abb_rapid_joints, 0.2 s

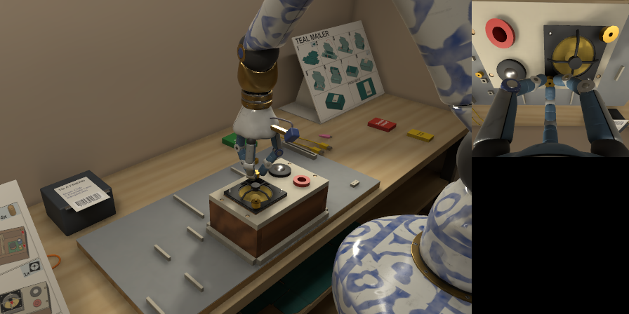R joints -27 30 -30 114 22 42 -78, 478 14 140, 1 0 -100, 49 87 0, 12, tips 0 -15 146, 11 8 146, -11 6 146. Torso joints 592. Base. Camera -30 545 584, 64 -60 -49, -68 -73 0
MoveAbsJ [-26.8,29.5,-30.3,114.1,22.1,41.6,-77.8], vmax, fine, tool0;
g_MoveTo 11.7;
Set_thumb [0.0,-15.2,145.7];
Set_index [11.2,7.7,145.9];
Set_middle [-11.0,6.3,146.0];
Set_torso [592.1];
Set_base [0.0,0.0,0.0];

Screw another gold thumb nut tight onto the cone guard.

MoveAbsJ [-31.5,30.7,-36.0,114.4,26.1,42.6,-55.4], vmax, fine, tool0;
g_MoveTo 0.0;
Set_thumb [0.0,-7.0,141.8];
Set_index [-0.7,-0.3,139.0];
Set_middle [0.8,-1.0,138.8];
Set_base [0.0,-0.1,0.0];
